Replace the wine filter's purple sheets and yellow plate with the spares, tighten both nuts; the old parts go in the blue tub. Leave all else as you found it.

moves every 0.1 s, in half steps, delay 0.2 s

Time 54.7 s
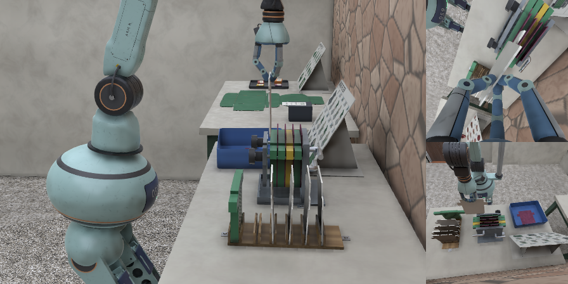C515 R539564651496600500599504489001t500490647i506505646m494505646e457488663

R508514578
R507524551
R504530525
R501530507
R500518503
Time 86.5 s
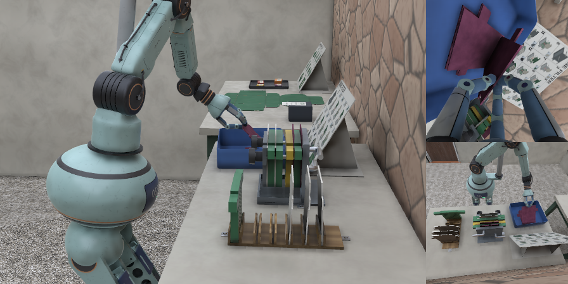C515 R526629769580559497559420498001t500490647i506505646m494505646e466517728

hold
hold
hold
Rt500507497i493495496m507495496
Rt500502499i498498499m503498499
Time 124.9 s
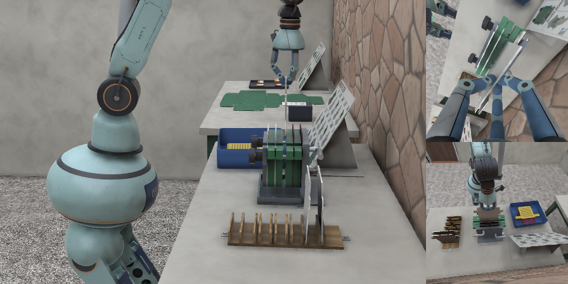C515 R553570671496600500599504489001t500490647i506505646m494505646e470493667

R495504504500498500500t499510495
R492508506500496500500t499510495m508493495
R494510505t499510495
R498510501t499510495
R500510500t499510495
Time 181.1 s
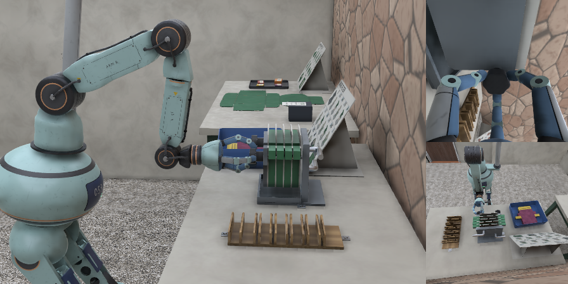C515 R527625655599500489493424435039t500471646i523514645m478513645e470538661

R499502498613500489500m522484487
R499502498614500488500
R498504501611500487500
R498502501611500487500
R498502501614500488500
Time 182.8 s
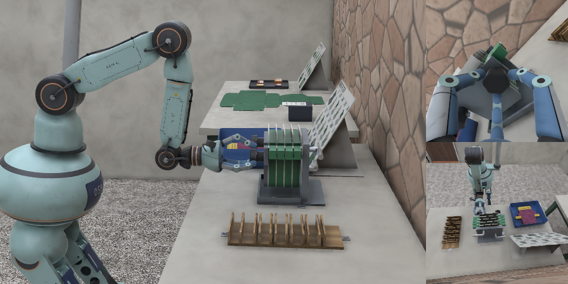C515 R527625655599500489498598482046t500467646i526515646m474515645e470539662

R500496497412500510500i502501501m498501501
R502498499396500512500t500499501
R500500500392500510500
R500500500392500510500
R500500500391502513500
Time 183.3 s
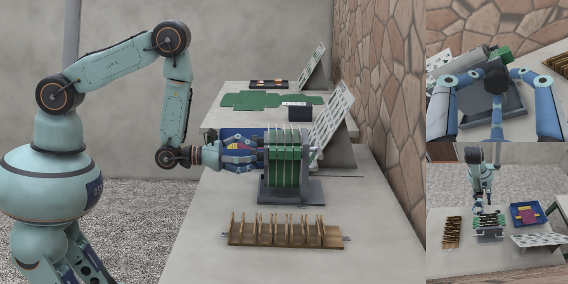C515 R527625655599500489492574433052t500466646i530517646m471517646e470538661

R500500500390502512500
R500500500390500512500
R500500500391500513500
R500500500391500513500
R500500500390500512500
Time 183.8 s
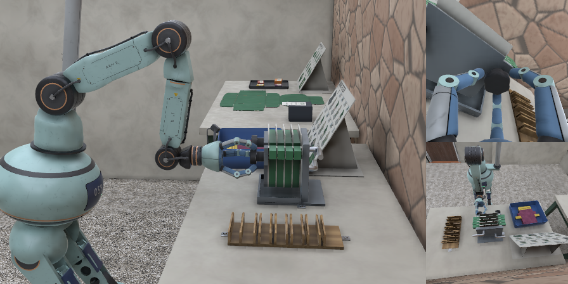C515 R527625655599500489489479403052t500466647i530517647m471517646e470538661

R500500500390500512500
R500500500393500512500
R500500500390502512500
R500500500393502512500
R500500500393500512500
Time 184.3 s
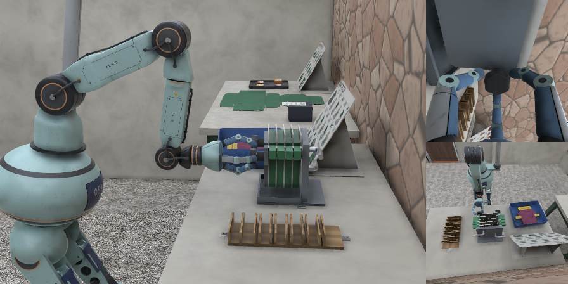C515 R527625655599500490497405470052t500466647i530517647m471517646e470538661

R500500500390500512500
R500500500390502512500
R501500502390502512500
R498500501400500511500t500507500i495497500m505497500
R500500500436500509500t500504499i497498499m502499499
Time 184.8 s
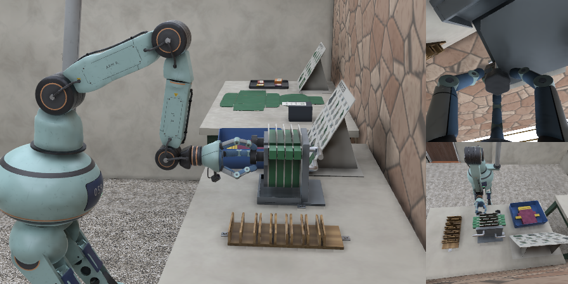C515 R527625655599500489507426567052t500466647i530517647m471517646e470538661

Rt500511497i487493496m512493496
R500500500497500500500t500505500i496498500m504498500
Rt500501500i498499500m501499500
Rt500510496i487493495m512493495
Rt500519491i476486487m523486488
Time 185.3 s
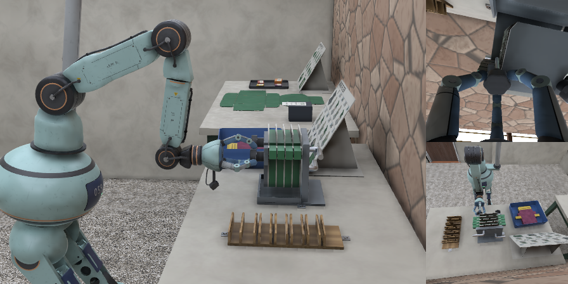C515 R527625655599500489510466594041t500472646i525514646m475514646e470538661

Rt500523489i472483483m528484484
Ri473484484m527485485
Rt500521490i474484485
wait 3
R498500501546500495500
R498500501593500489500
R500500503607500488500
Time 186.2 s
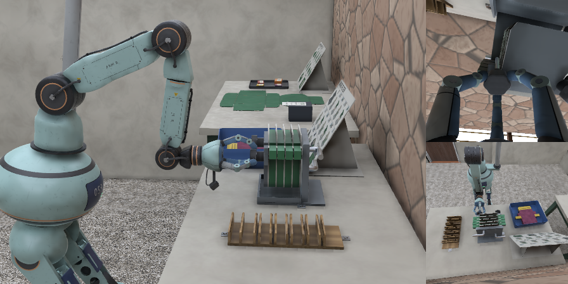C515 R527625655599500489510466594039t500474646i524514646m476514645e470538661

R500500503610498488500
R498500501611498487500
R498500501611498487500
R500500503610498488500i473485485m525483486
R500498503610498488500
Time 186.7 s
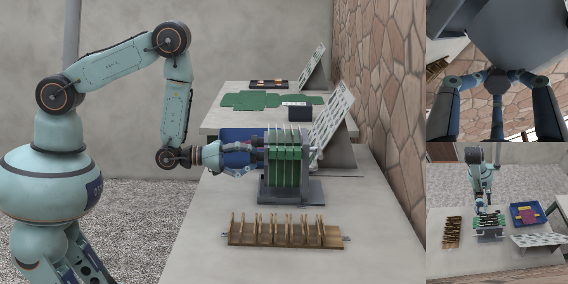C515 R527625655599500489501401515038t500473645i524514646m477514645e470538661

R498498501610500488500
R498498501610500488500
R500498500609498487500
R500498500609498487500
R500498500611500487500
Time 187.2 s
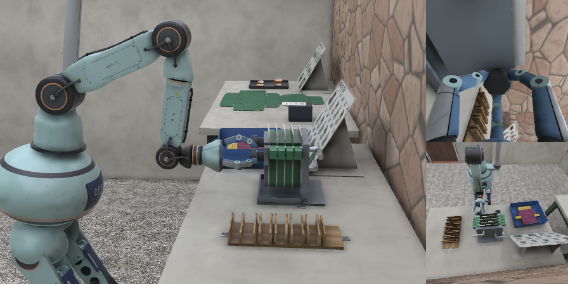C515 R528625655599500489492430429038t500473645i523514646m476514645e470538662

R500498500611500487500
R500498500609498487500
R500498500601498487500t500516494i480488490m520488490
R498498501562500492500t500506498i493496497m507495497
R498498501523500497500t500499500i501501500m499500500
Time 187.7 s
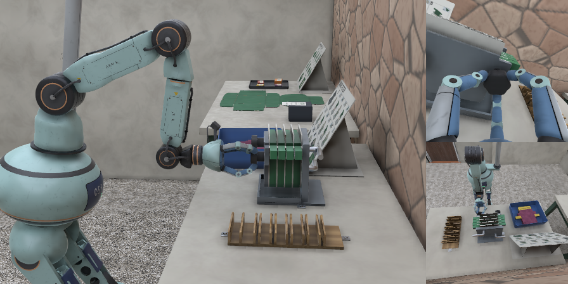C515 R528625655599500489490536407038t500473646i523514646m476514645e470538661

Rt500497500i502502500m497501500
Rt500495500i504502500m496501500
Rt500492500i507503500m494502500
R500502500m493503501
Rt500496501i504502501m496502501
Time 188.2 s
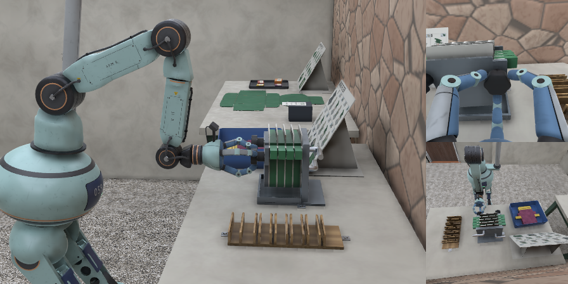C515 R528624655599500489491553416047t500469646i527516646m472516646e470538661

R500500500496500501500m499501501
R494500499480500503500
R488500501461500505500
R480500503436500506500
R472500504415500508500
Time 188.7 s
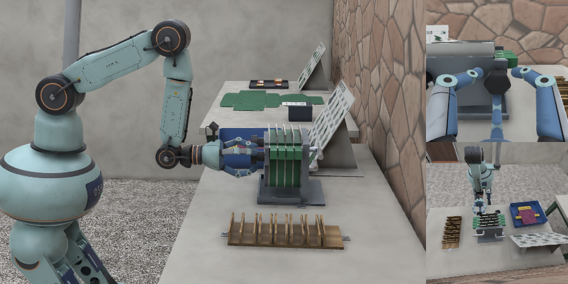C515 R527624655599501489490547412058t500464647i532519647m468519647e470538661

R470500503403500509500
R472500506397502511500
R479500516395502511500
R490500526393500512500
R496500534393500512500t500499500
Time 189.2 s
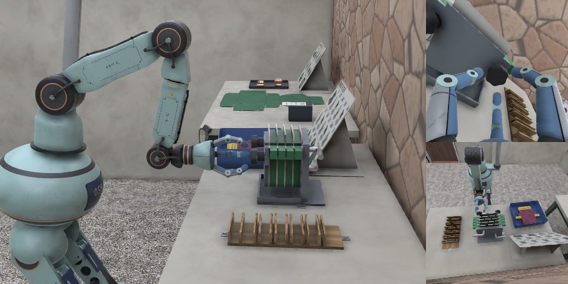C515 R520624656599500489490470405058t500464647i532519647m468519647e470539662

R498500537395500511500
R498500537397500511500
R498500537395502511500
R499500538393502512500
R499500538393500512500
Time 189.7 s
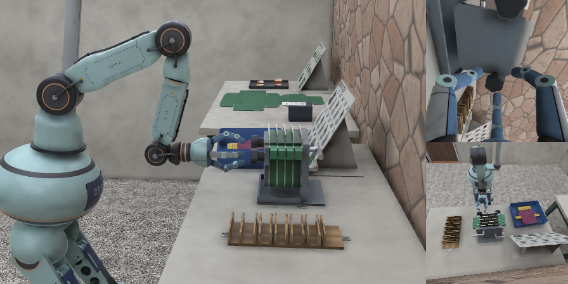C515 R518625665599500490498403475058t500463647i532519647m468519647e471539670

R501500537393500512500
R503500536393502512500
R503500536395502511500
R501500534395500511500
R503500533396500512500
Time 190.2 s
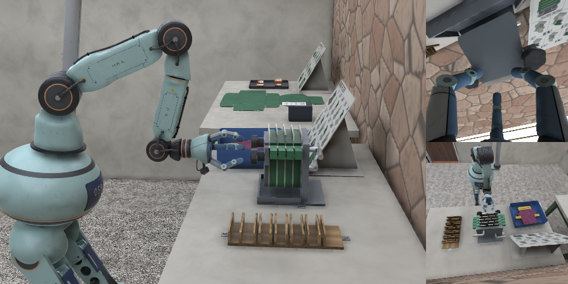C515 R519625676599500489508436577059t500463647i532519647m468519647e470539683

R503500533396502512500
R504500535395502511500
R504500535395500511500
R504500532396500512500
R504500532396502512500
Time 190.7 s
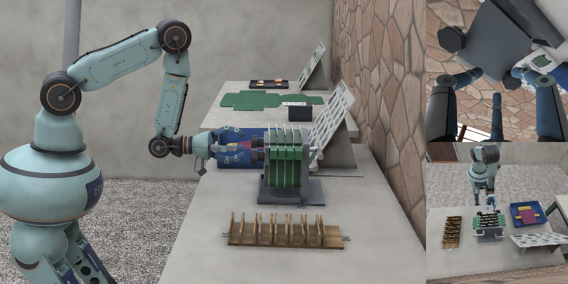C515 R519625685599500489511522597059t500463647i532519647m468519647e469539690

R504500532402502510500
R504500528415500508500
R502500519435500507500
R501500512456500506500
R501500507480500503500
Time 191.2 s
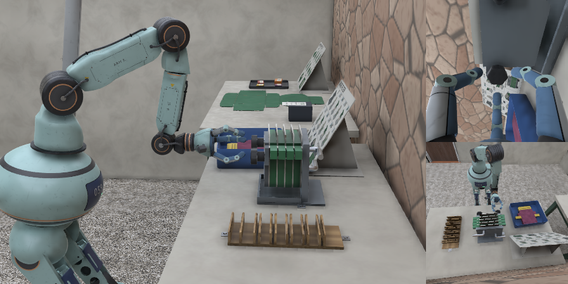C515 R520625693599500489505592540059t500463647i532519647m468519647e466538698

hold
R500500500500500500500
hold
hold
R514500499
R528500496
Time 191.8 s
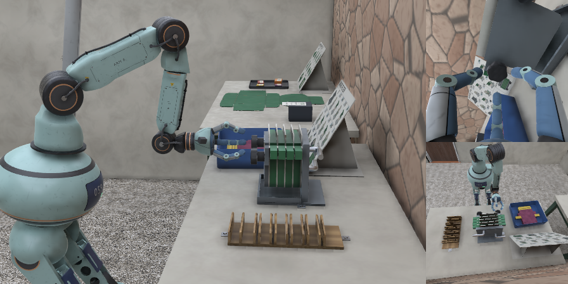C515 R521625695599500489502598521059t500463647i532519647m468519647e466538699

R534500494
R533502497
R529500498
R523500497t500506500i494497500m506497500
Rt500512500i489494500m511494500
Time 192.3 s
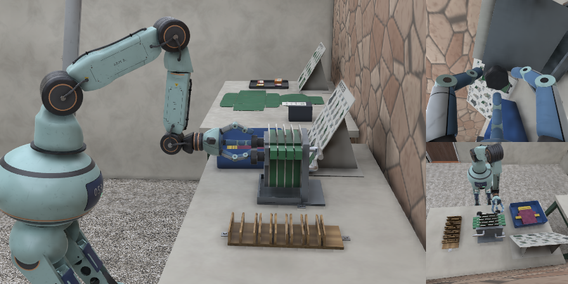C515 R529625694599500489502598521059t500463647i532519647m468519647e467538696

R503500500t500512500i489494500m511494500
Rt500503499i496497499m504497499
Rt500509496i488493494m512493494
Rt500518491i477486487m523486487
Rt500524489i471483483m528483483
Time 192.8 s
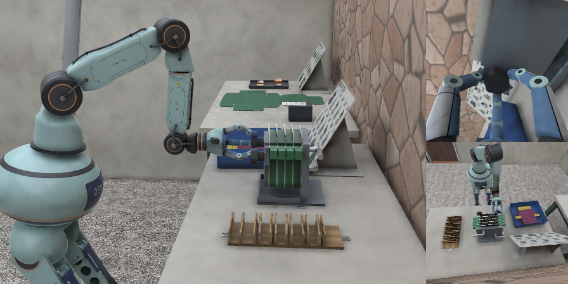C515 R530625694599500489502598521042t500471647i525515647m475514647e467538695

Ri472484484m527484484
hold
Rt500522490
hold
R500500500507500499500
R500500500546500495500
R500500500588500490500
R499500498607498488500
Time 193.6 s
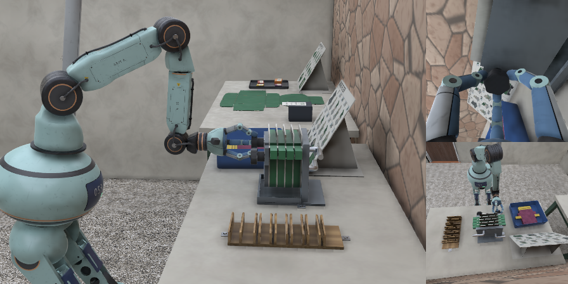C515 R531625694599500489503596527039t500473646i524514646m477514646e467538695

R499500498609498487500
R500500500610500488500
R500500500610500488500
R499500498610498488500
R499500498610498488500
